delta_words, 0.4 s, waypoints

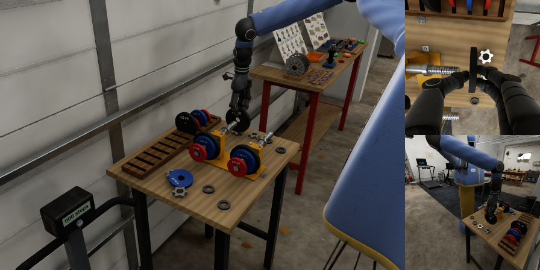R 165 680 1386, -1 100 1, 56 -1 83, 9, tips 0 -16 176, 15 15 178, -15 16 178. Base. Camera 831, 0 50 86, 100 -1 0

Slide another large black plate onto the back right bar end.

R left 1 up 2 near 14 tipnear 1 close 9t500519491i500483493m500484493 B500500500
